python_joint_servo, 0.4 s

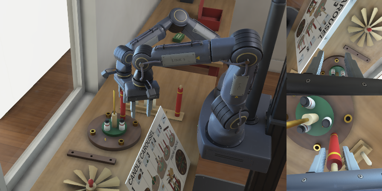R joints -10 66 37 68 -54 75 -168, 534 49 906, 0 -1 -100, 69 -72 1, 36. L joints 41 0 29 100 -20 77 -68, 363 359 1087, 0 0 -100, 87 50 0, 44. Torso joints 513. Base. Camera 98 1337 1873, 21 -79 -57, -96 -29 4
right.servo_j([-0.168, 1.145, 0.648, 1.194, -0.935, 1.304, -2.927])
right.gripper.move(0.036)
left.servo_j([0.718, -0.005, 0.510, 1.742, -0.350, 1.339, -1.186])
left.gripper.move(0.044)
torso.move(0.513)
base.move(0.000, 0.000, 0.000)

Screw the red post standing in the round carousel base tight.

right.gripper.move(0.000)
